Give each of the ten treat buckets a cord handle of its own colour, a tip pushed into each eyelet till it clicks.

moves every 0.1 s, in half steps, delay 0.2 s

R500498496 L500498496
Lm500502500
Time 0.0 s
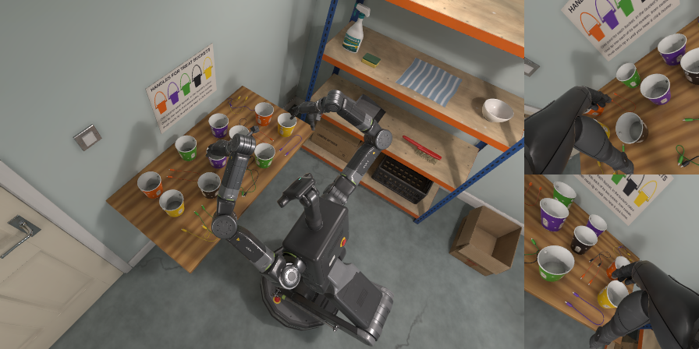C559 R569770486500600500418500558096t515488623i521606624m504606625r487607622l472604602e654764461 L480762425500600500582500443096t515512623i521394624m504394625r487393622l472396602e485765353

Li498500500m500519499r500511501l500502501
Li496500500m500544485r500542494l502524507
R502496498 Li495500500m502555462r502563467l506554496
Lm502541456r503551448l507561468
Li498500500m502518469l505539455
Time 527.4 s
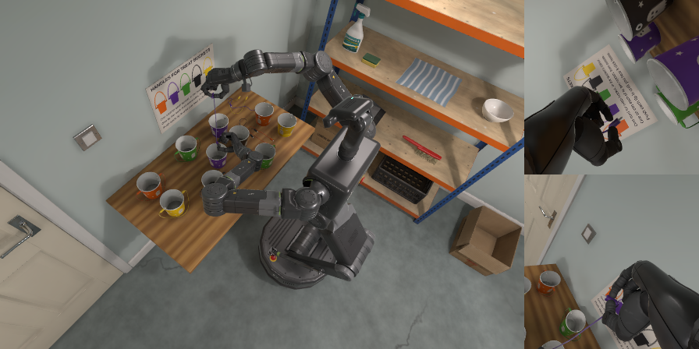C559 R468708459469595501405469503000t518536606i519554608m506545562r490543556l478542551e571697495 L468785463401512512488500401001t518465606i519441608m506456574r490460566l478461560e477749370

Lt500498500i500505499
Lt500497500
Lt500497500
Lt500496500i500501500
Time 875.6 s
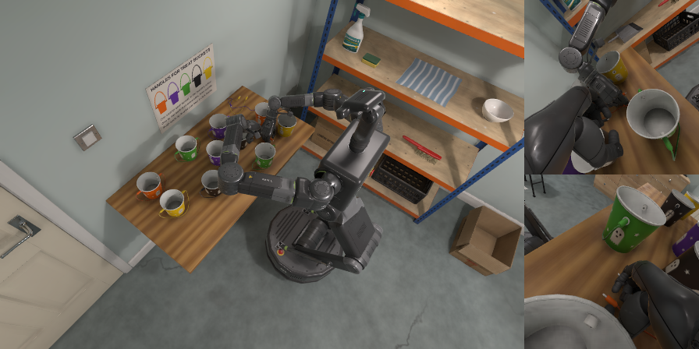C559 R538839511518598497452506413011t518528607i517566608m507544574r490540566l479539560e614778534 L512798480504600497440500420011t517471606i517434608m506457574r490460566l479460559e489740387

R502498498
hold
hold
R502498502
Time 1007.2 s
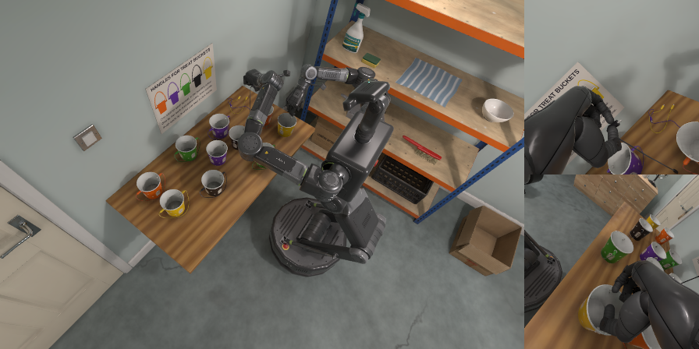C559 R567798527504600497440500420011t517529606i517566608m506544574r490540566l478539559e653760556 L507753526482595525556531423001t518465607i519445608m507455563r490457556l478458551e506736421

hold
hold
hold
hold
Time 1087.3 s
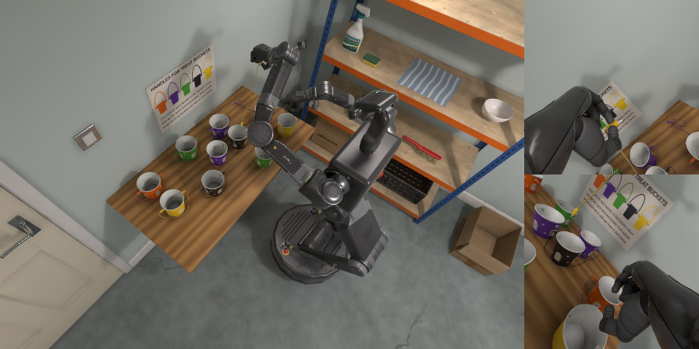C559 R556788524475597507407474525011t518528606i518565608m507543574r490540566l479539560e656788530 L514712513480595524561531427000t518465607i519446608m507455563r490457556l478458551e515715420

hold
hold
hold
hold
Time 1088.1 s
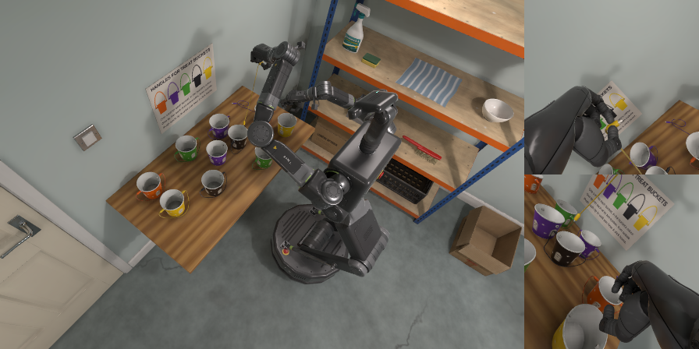C559 R556788524475597507407474525011t518528606i518565608m507543574r490540566l479539560e656788530 L514712513480595524561531427000t518464607i519446608m507455563r490457556l478458551e515715420

hold
hold
hold
hold
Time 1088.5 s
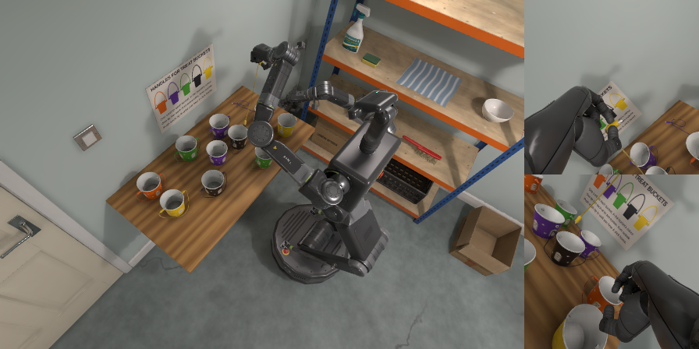C559 R556788524475597507407474525011t518528606i518565608m507543574r490540566l479539560e656788530 L514712513480595524561531427000t518464607i519446608m507455563r490457556l478458551e515715420

hold
hold
hold
hold
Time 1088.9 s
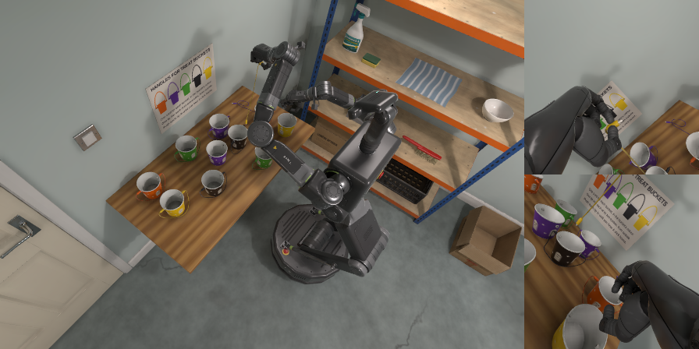C559 R556788524475597507407474525011t518528606i518565608m507543574r490540566l479539560e656788530 L514712513480595524561531427000t518464607i519446608m507455563r490457556l478458551e515715420

hold
hold
hold
hold
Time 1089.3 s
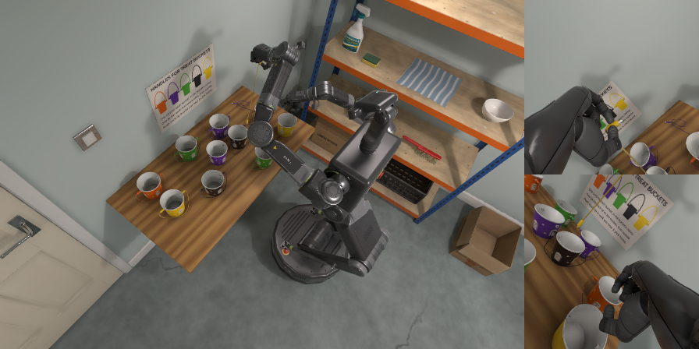C559 R556788524475597507407474525011t518528606i518565608m507543574r490540566l479539560e656788530 L514712513480595524561531427000t518464607i519446608m507455563r490457556l478458551e515715420

hold
hold
hold
hold
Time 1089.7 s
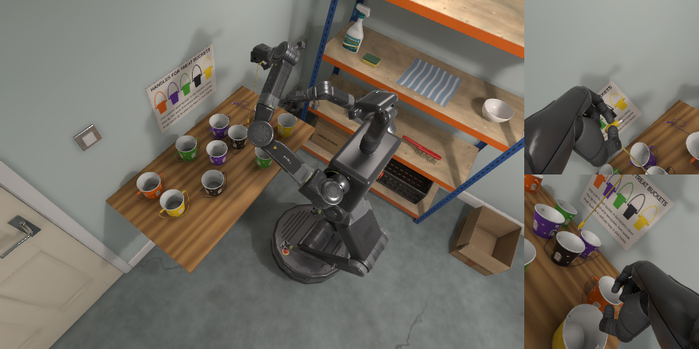C559 R556788524475597507407474525011t518528606i518565608m507543574r490540566l479539560e656788530 L514712513480595524561531427000t518464607i519446608m507455563r490457556l478458551e515715420

hold
hold
hold
hold
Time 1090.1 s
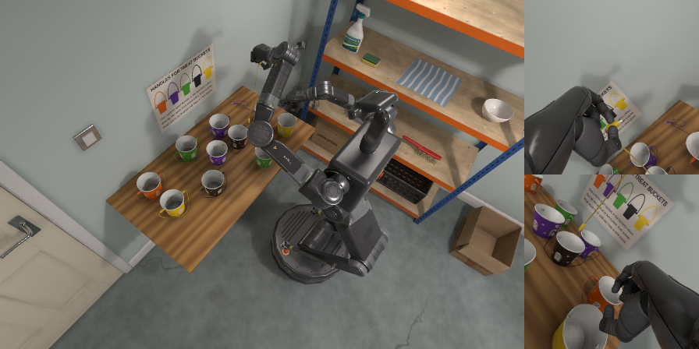C559 R556788524475597507407474525011t518528606i518565608m507543574r490540566l479539560e656788530 L514712513480595524561531427000t518464607i519446608m507455563r490457556l478458551e515715420

hold
hold
hold
hold
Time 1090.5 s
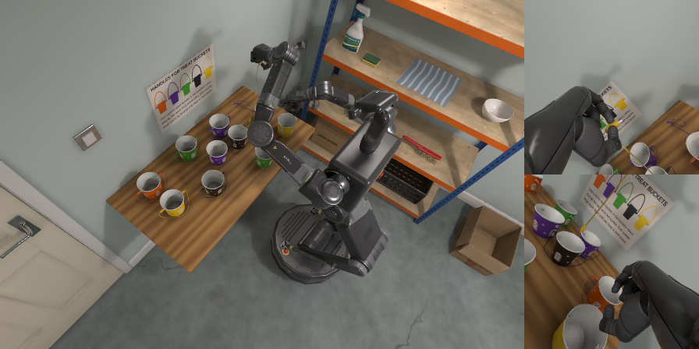C559 R556788524475597507407474525011t518528606i518565608m507543574r490540566l479539560e656788530 L514712513480595524561531427000t518464607i519446608m507455563r490457556l478458551e515715420

hold
hold
hold
hold
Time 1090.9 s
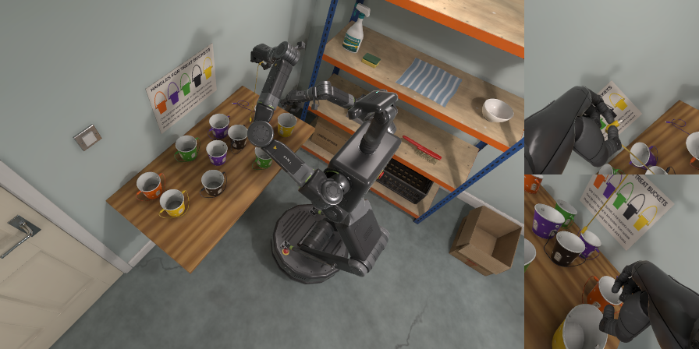C559 R556788524475597507407474525011t518528606i518565608m507543574r490540566l479539560e656788530 L514712513480595524561531427000t518464607i519446608m507455563r490457556l478458551e515715420

hold
hold
hold
hold
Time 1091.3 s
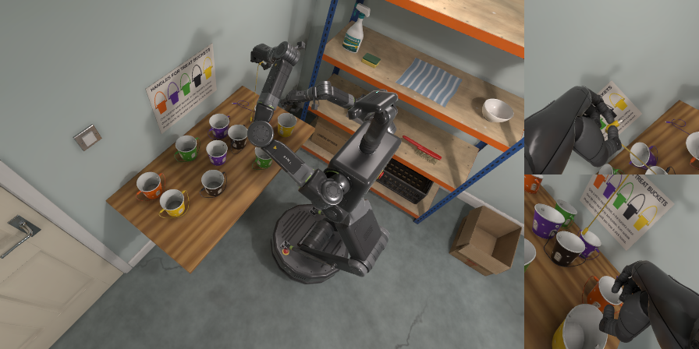C559 R556788524475597507407474525011t518528606i518565608m507543574r490540566l479539560e656788530 L514712513480595524561531427000t518464607i519446608m507455563r490457556l478458551e515715420

hold
hold
hold
hold
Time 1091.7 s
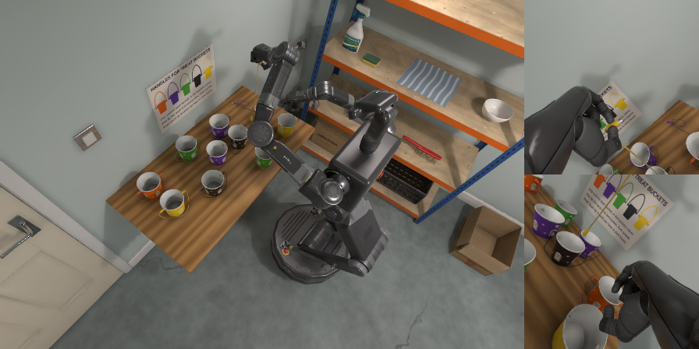C559 R556788524475597507407474525011t518528606i518565608m507543574r490540566l479539560e656788530 L514712513480595524561531427000t518464607i519446608m507455563r490457556l478458551e515715420

hold
hold
hold
hold
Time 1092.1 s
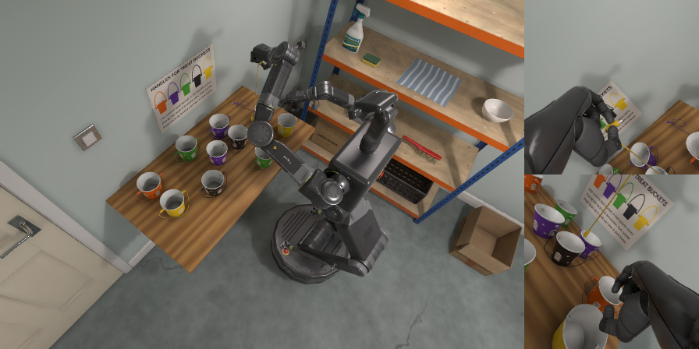C559 R556788524475597507407474525011t518528606i518565608m507543574r490540566l479539560e656788530 L514712513480595524561531427000t518464607i519446608m507455563r490457556l478458551e515715420

hold
hold
hold
hold
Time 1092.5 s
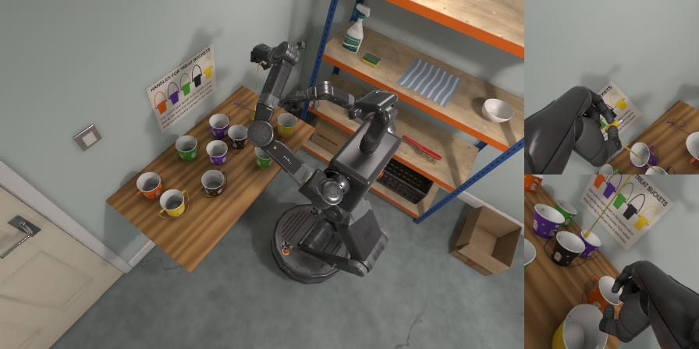C559 R556788524475597507407474525011t518528606i518565608m507543574r490540566l479539560e656788530 L514712513480595524561531427000t518464607i519446608m507455563r490457556l478458551e515715420

hold
hold
hold
hold
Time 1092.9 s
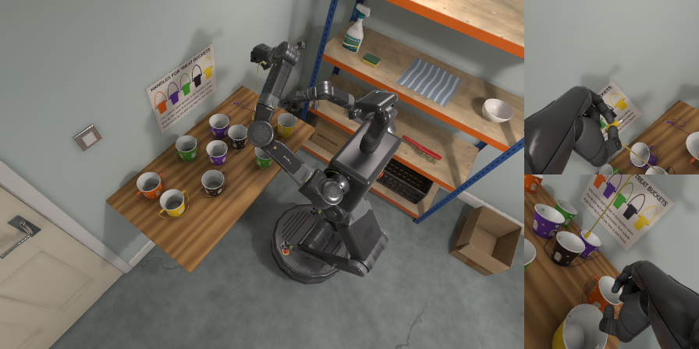C559 R556788524475597507407474525011t518528606i518565608m507543574r490540566l479539560e656788530 L514712513480595524561531427000t518464607i519446608m507455563r490457556l478458551e515715420

hold
hold
R498496496504498500500t500504500i500496500 L500496496
R496494494510498500500t500502500i500498499 L500494496
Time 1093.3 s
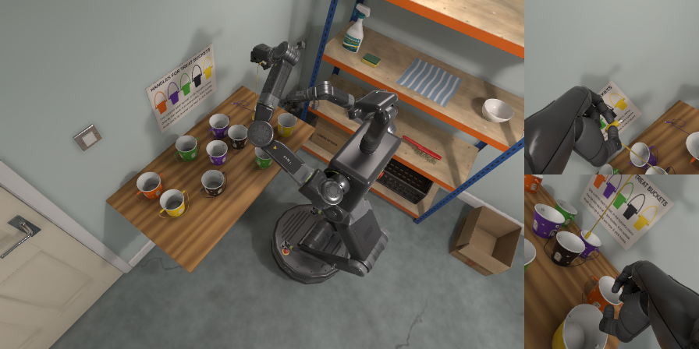C559 R556788524475597507407474525011t518528606i518565608m507543574r490540566l479539560e656788530 L514712513480595524561531427000t518464607i519446608m507455563r490457556l478458551e515715420

R492490492518496500500t500506498i501494497m500500498r500500498l500500498 L500490496
R488486490524492500500t500503500i500498500m499500500r500499500l501500500 L500488496
R484484488530490499500t500501499i500497499m499500500r500500499 L502486496
R482482486534488499500t500498501i500501501m500500501r500500501l500500501 L502484496
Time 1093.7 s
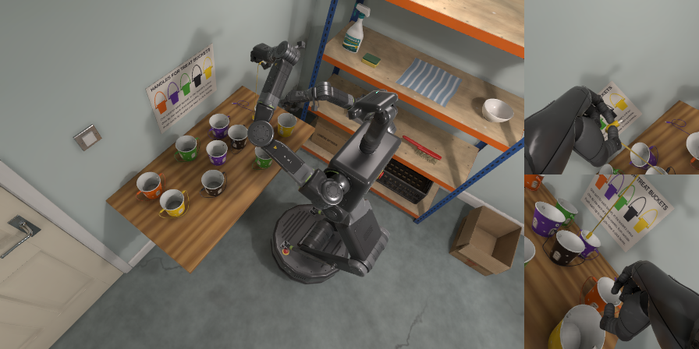C559 R555787524475596512406473522006t518531606i518562607m507543574r490540566l478539559e654787530 L514711513480595524561531427000t518464607i519446608m507455563r490457556l478458551e515715420

R480484486538488497500t500499500i500498500 L500482496
R480484486538488497500t500504499i501495499m500501498r500501498l500500498 L500482496
R480484484538488499500t500501500i500499500m500501500r499500500l501500500 L500484496
R480484482538488499500t500500501i500502501m500500501r500500501l500500501 L500486496
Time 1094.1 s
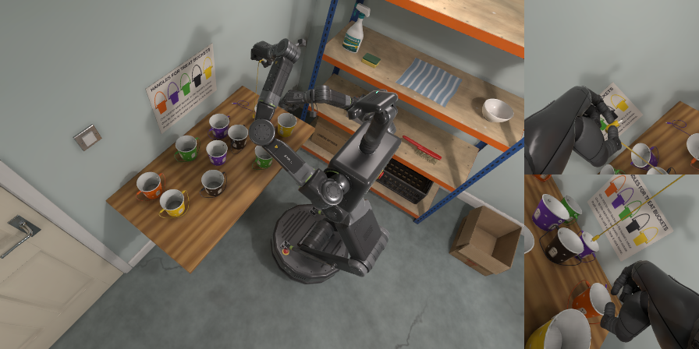C559 R551784523475592531405471508005t518532606i518561607m506543574r490540566l479539559e649786531 L514708513480595524561531427000t518464607i519446608m507455563r490457556l478458551e516713421

R476488480538488499500 L500488496
R470492477538488499500m500500501 L500490496
R466498475538488499500
R461500471538488499500
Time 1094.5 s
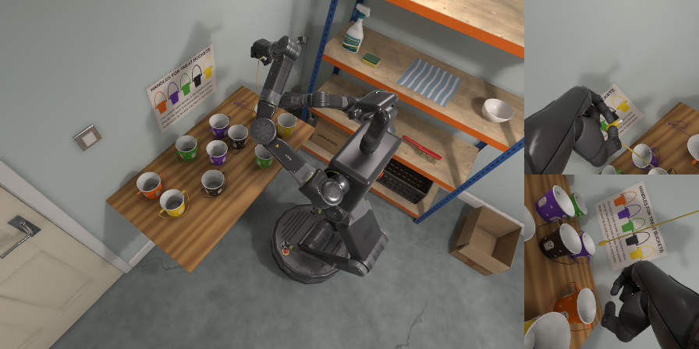C559 R547781521472581552404472493004t518533606i518560608m506543574r490540566l478539560e643785531 L514706513480595524561531427000t518464607i519446608m507455563r490457556l478458551e517712421

R459502469538488499500
R459502467536488497500
R459502469538488497500
R459502469538488499500
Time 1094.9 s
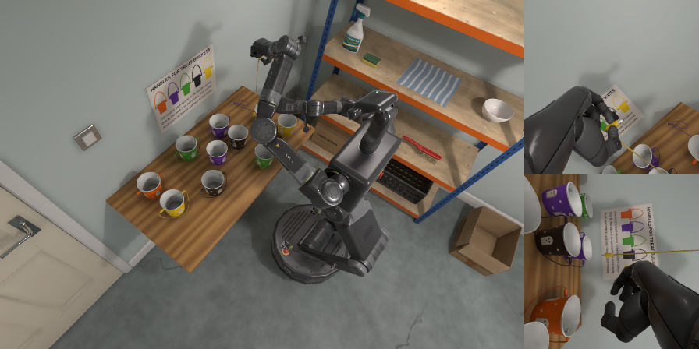C559 R539781516468565569405476478004t518533607i518561608m506544574r490540566l478539560e635786530 L514706513480595524561531427000t518464607i519446608m507455563r490457556l478458551e517711421

R461504469536488499500
R461504471534488499500
R464506473532490499500
R464506473528490500500 L502498498
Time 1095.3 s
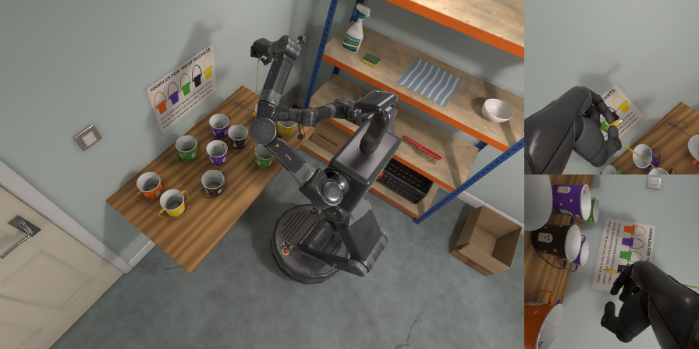C559 R531781511463547580407485465004t518533607i518561608m506544574r490540566l478539560e627787527 L514706513480595524561531427000t518464607i519446608m507455563r490457556l478458551e517711421

R464508473526492500500
R466506475524492500500e472496490
R470506479520494500500e476494492
R476504482516494500500
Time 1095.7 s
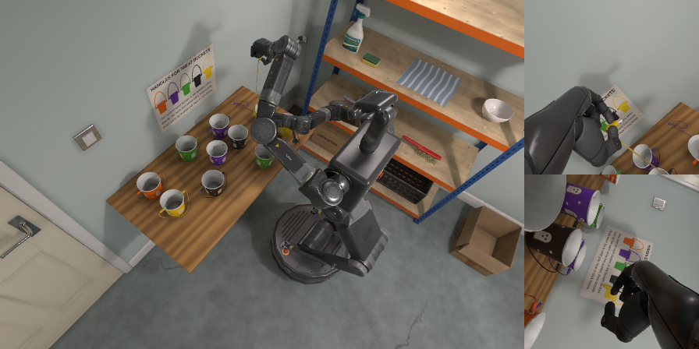C559 R522783506457528586410495457004t518533607i518561608m506544574r490540566l478539560e620787524 L514706513480595524561531427000t518464607i519446608m507455563r490457556l478458551e518711421

R482504484512496500500
R488502488508496500500
hold
hold
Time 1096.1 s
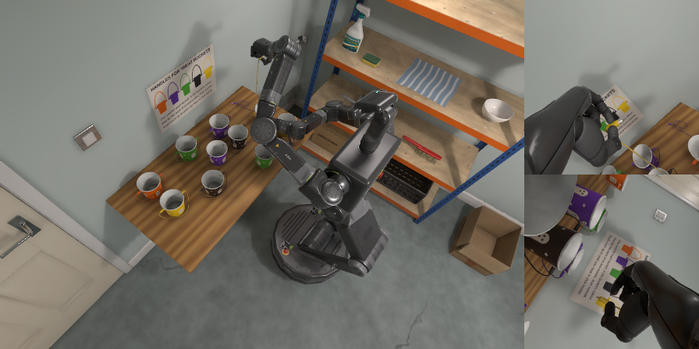C559 R517783502454519587411499454004t518533607i518561608m506544574r490540566l478539560e617787522 L514706513480595524561531427000t518464607i519446608m507455563r490457556l478458551e518711421

hold
hold
hold
R498498502
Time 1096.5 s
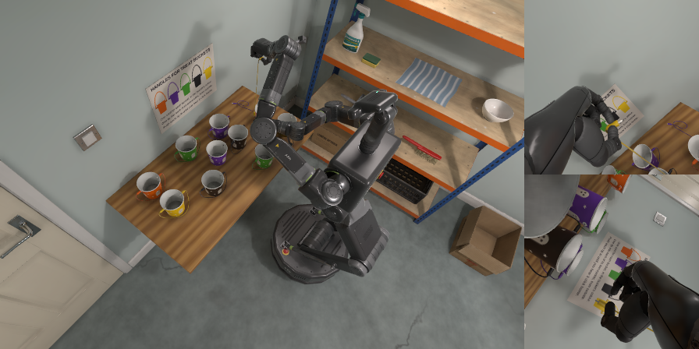C559 R516784502454519587412500453004t518533607i518561608m506544574r490540566l478539560e617787522 L514706513480595524561531427000t518464607i519446608m507455563r490457556l478458551e517711421

R496496506
R492494512
R490494516
R490494518
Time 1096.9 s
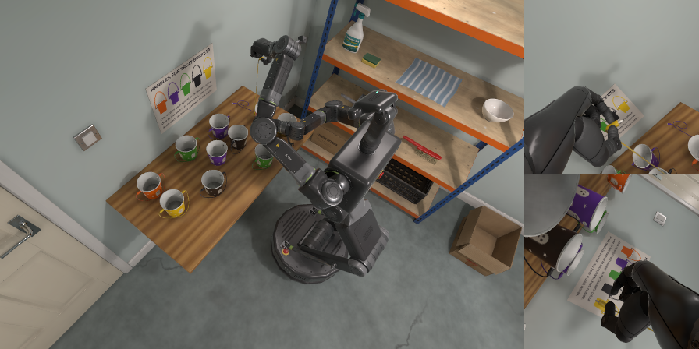C559 R516784503454519587412500453004t518533607i518561608m506544574r490540566l478539560e617786522 L514706513480595524561531427000t518464607i519446608m507455563r490457556l478458551e518711421

R490496518
R492498514
R494498512
R496498510
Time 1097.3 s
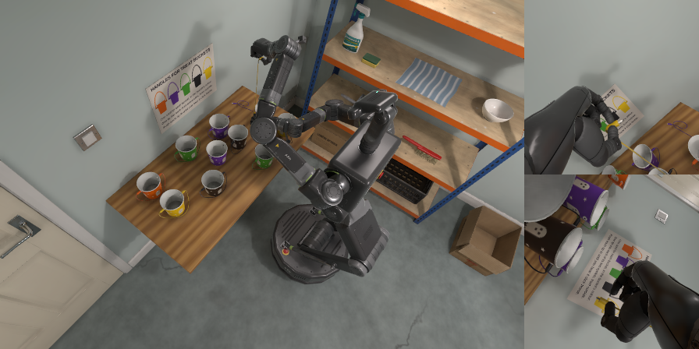C559 R514783506454519587412500453004t518533607i518561608m506544574r490540566l478539560e617785523 L514706513480595524561531427000t518464607i519446608m507455563r490457556l478458551e518711421

R496498506
hold
hold
hold
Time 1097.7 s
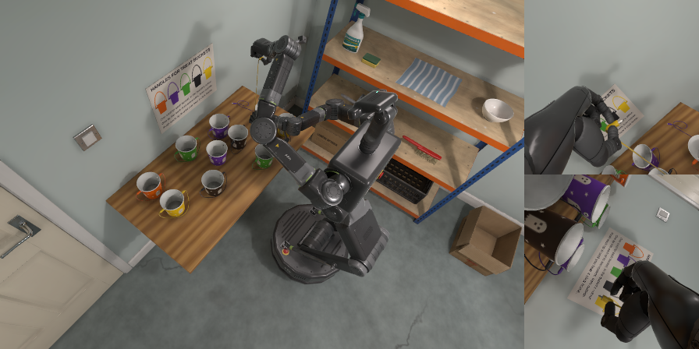C559 R513783509454519587412500453004t518533607i518561608m506544574r490540566l478539560e617785524 L514706513480595524561531427000t518464607i519446608m507455563r490457556l478458551e518711421

hold
hold
R500498496
hold
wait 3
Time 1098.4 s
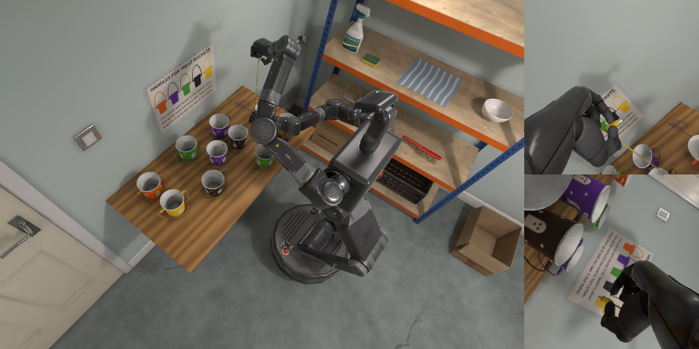C559 R512783509454519587412500453004t518533607i518561608m506544574r490540566l478539560e617785524 L514706513480595524561531427000t518464607i519446608m507455563r490457556l478458551e518711421

R500498500
R498498502
R498498506
R498498506
R498498506
R496498504
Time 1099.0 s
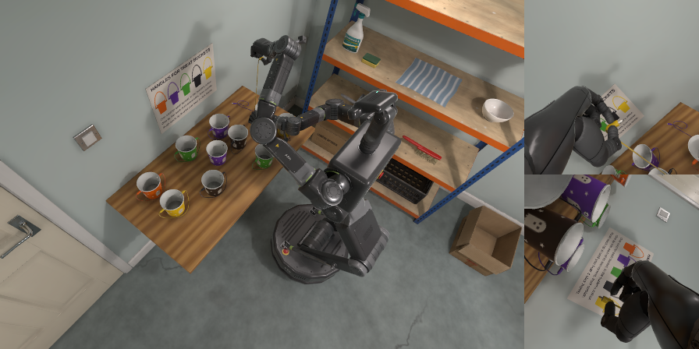C559 R512783509454519587412500453004t518533607i518561608m506544574r490540566l478539560e617784524 L514706513480595524561531427000t518464607i519446608m507455563r490457556l478458551e518711421

R496498506
R496500506
R498500504
R498500502
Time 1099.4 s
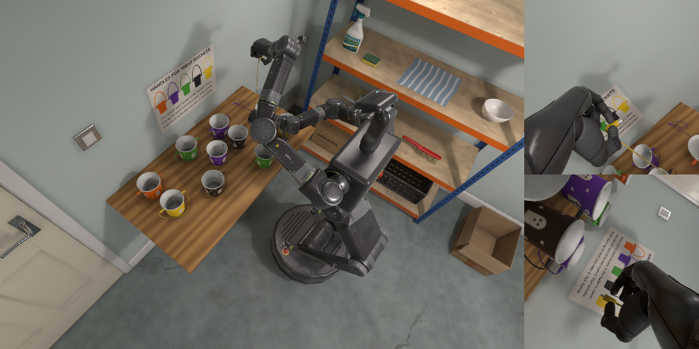C559 R511783511454519587412500453004t518533607i518561608m506544574r490540566l478539560e617784524 L514706513480595524561531427000t518464607i519446608m507455563r490457556l478458551e518711421

R500498502
R500498500
hold
hold
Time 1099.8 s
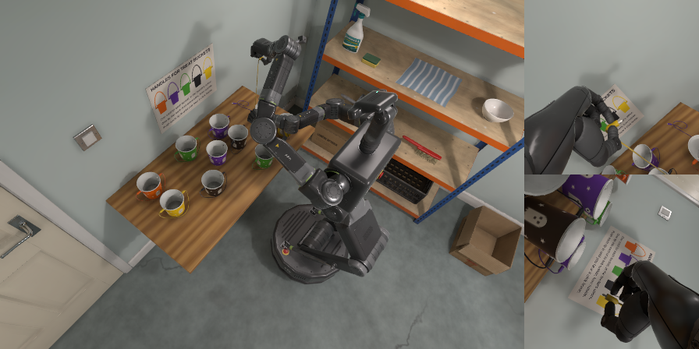C559 R510784512454519587412500453004t518533607i518561608m506544574r490540566l478539560e617784524 L514706513480595524561531427000t518464607i519446608m507455563r490457556l478458551e518711421

hold
hold
hold
R500498498
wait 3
Rt500505500i500495500
hold
Ri501495500
Rt500498499i500499499
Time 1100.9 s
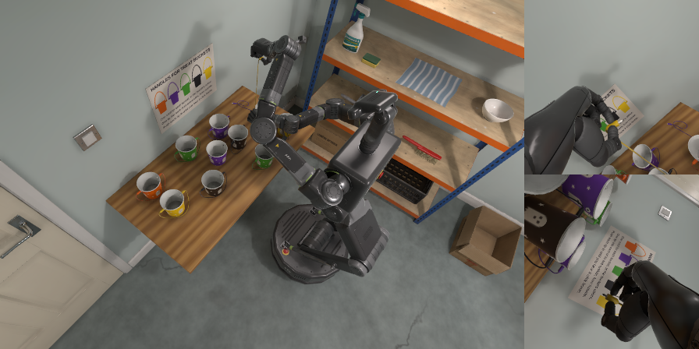C559 R510784512454519587412500453000t518536607i518558608m506544574r490540566l478539560e617784524 L514706513480595524561531427000t518464607i519446608m507455563r490457556l478458551e518711421

Rt500498499m500500499r500500498l501500499
Rt500499499m500500498l501500498
Rt500501500i500499500r500500498
Ri500499500m500500498
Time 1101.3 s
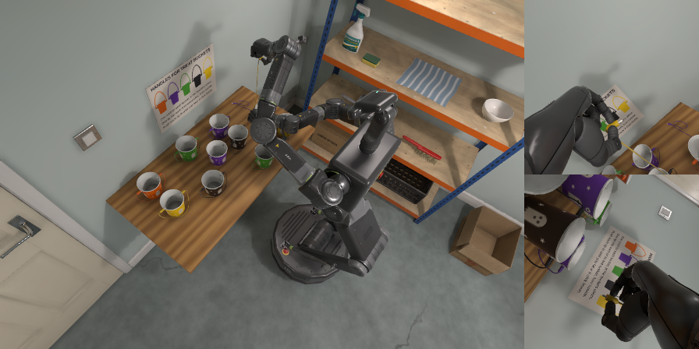C559 R510784512454519587412500453001t518534606i518557608m506544573r490540565l479539559e617784524 L514706513480595524561531427000t518464607i519446608m507455563r490457556l478458551e518711421

Rr500500499l500500499
hold
hold
hold
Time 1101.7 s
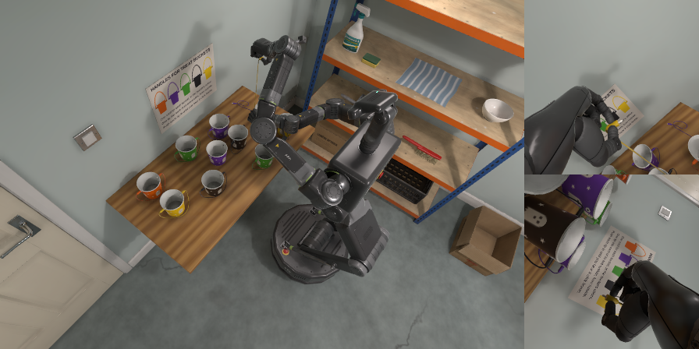C559 R510784512454519587412500453001t518534607i518557608m506544572r490540564l479539558e617784524 L514706513480595524561531427000t518464607i519446608m507455563r490457556l478458551e518711421

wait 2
Rt500502499
Rt500503499i500498499m500500499
Rt501504498i501496498m500500497r500501498l500501498
Rr500500497
Rm500500497l501501498
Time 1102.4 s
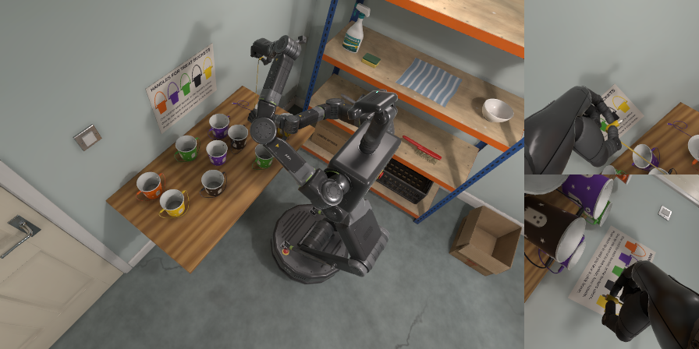C559 R510784512454519587412500453000t518535606i518557608m506544571r490540564l479539557e617784524 L514706513480595524561531427000t518464607i519446608m507455563r490457556l478458551e518711421

Rm500500497r500500497l500501498
Rm500500497l500500498
Rt500504499m500500497l500500498
Rm500501498r499501498l500500498 Lt500489495
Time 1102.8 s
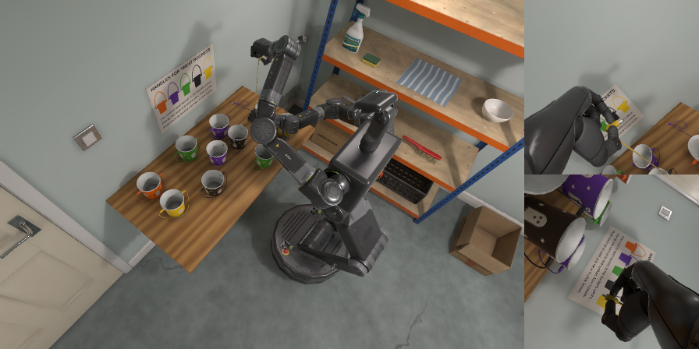C559 R510784512454519587412500453000t518536606i519556608m507544567r490540560l479541554e617784524 L514706513480595524561531427000t518464607i519446608m507455563r490457556l478458551e518711421

R502496498t500508496i501493496m500501500r499501499l500501499 L504502496t500487494i503515489
R504496500498502500500t501512493i502488493 L506508494
R510494502496502500500t502513492i503487492m500500499r500501499l500501499 L512522492502500500500
R514494504494502500500t502513493m500500498 L518532488502502498500i503515488
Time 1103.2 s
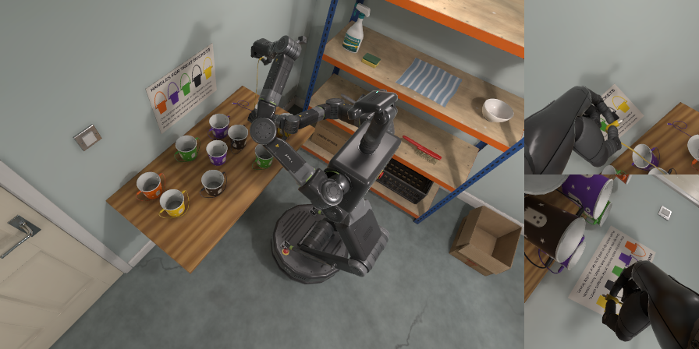C559 R510784512454519587412500453000t518537606i519556607m507545565r490541558l478541552e617784524 L514706513480595524561531427000t518464607i519446608m507455563r490457556l478458551e517712421

R524490508488506500500i502488493r500501498 L526544486502502498500
R534488513482508498500 L530546483502502498500
R544486519474510498500r500501499e524490518 L534548483502502498500
R552482525470512497500 L534544481504502498500
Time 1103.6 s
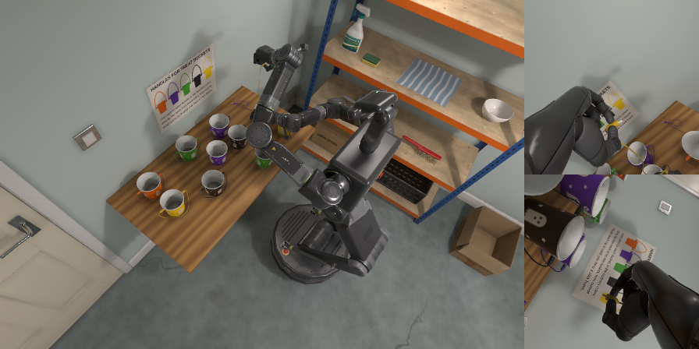C559 R514783513456525586410497456000t518537605i519555607m507545563r490542557l478542552e619784525 L518713511481595526561532427000t518464607i519446608m507455563r490457556l478458551e514716420

R558480529466514497500 L536542483504502498500
R560478529464516497500 L534540483502502498500e486522488
R562480529462516497500 L534538483502502498500
R560480529464516497500 L534538483502502498500
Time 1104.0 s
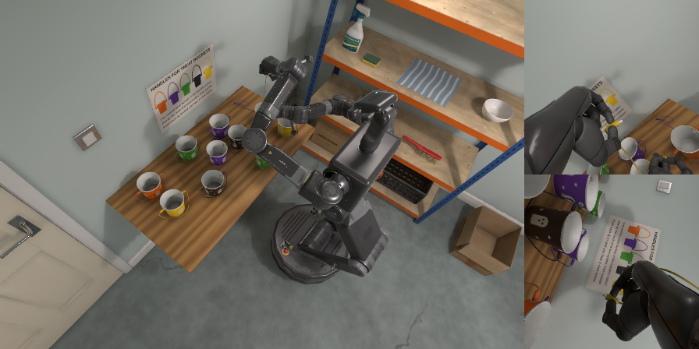C559 R524780519464543582407490464000t518537605i519555608m507545563r490543556l478542551e625782529 L525722508482594528560533427000t518464607i519446608m507455563r490457556l478458551e511722418

R561482531464516497500 L534542483502502498500
R560484529464516497500 L534542485502502498500
R560486529462516497500 L534542487504502498500
R558488525464516499500 L534544489504502498500
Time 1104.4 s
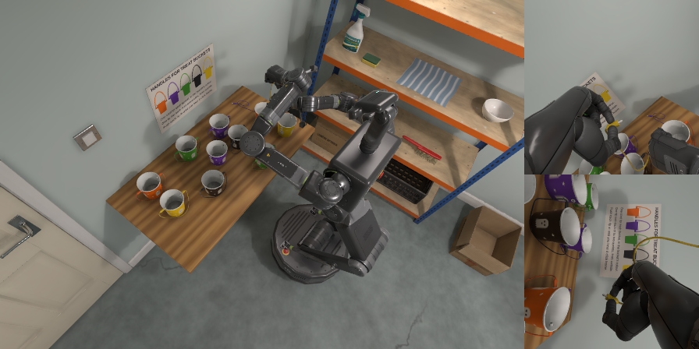C559 R537778525473564572404485478000t518537605i519555608m507545563r490543556l478542551e633780532 L531731505484594530560533427000t518464607i519446608m507455563r490457556l478458551e509727417

R556490523464516499500 L534548489504502496500
R556494521464516497500 L532550491
R554496519462516497500 L532550493502504498500
R554496519464516497500 L532550493504504498500e498528502
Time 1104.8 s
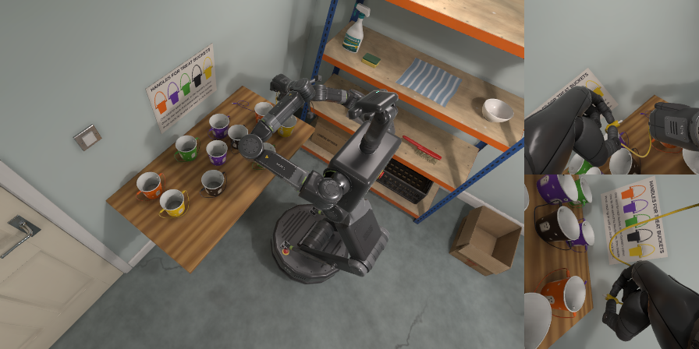C559 R549777529481580556402482492000t518537605i519555608m507545563r490543556l478542551e642778535 L538740504486593533559534427000t518464607i519446608m507455563r490457556l478458551e508733417

R554498519464514497500 L532552493
R554498519464514497500 L532550493504502498500
R554498519464516497500 L532550493504502498500
R554498517464516497500 L532552493504502498500
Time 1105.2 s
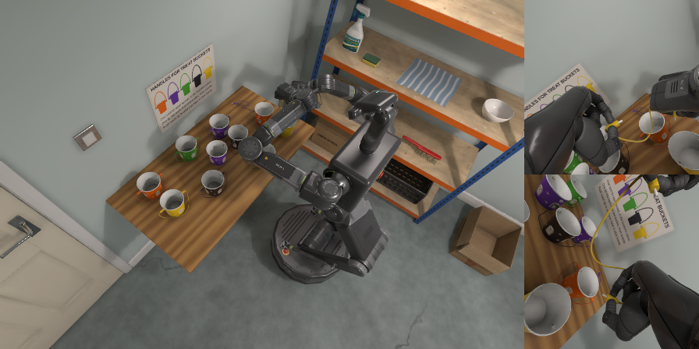C559 R560777533487593536402484507000t518537605i519555608m507545563r490543556l478542551e652776536 L544751503488593535558535427000t518464607i519446608m507455563r490457556l478458551e508739418

R550500515464514497500e556482499 L528556496504502498500
R548502513464514497500 L526560496504504498500
R544504509466514497500 L524562496
R542506505468514497500 L522564496504502498500e504538500
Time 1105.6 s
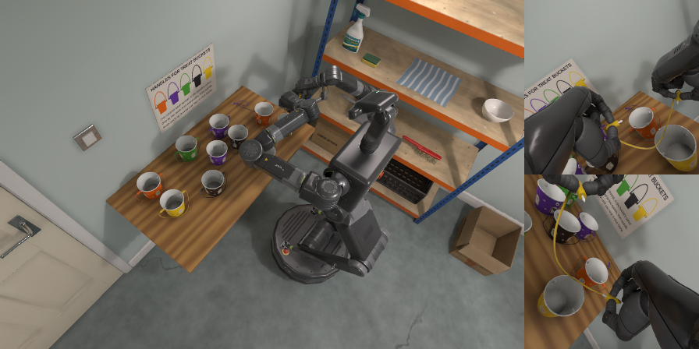C559 R572778536492599509403490522000t518537605i519555608m507545563r490543556l478542551e665772536 L551763503490592538557537427000t517464607i519446608m507455563r490457556l478458551e509748420

R536506503470512499500 L520562496504502498500e504534500
R532506503474512498500 L518554496
R524506502480508498500 L514542498502502498500
R518502502486506498500 L510528498
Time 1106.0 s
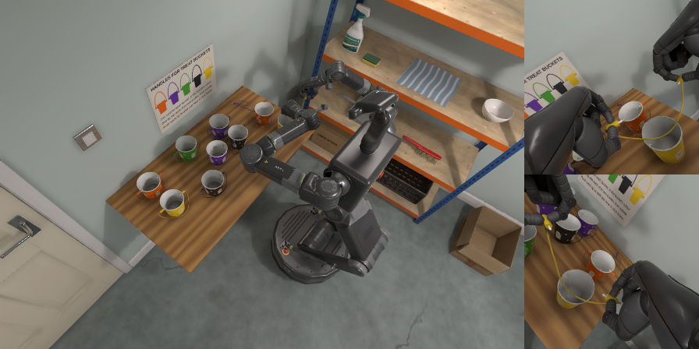C559 R579779536493599491405496531000t518537605i519555608m507545563r490543556l478542551e672771535 L554775503491591540557538427000t517464607i519446608m507455563r490457556l478458551e509754419

R510500498492502498500 L504514496
R504498498
R500498498
hold
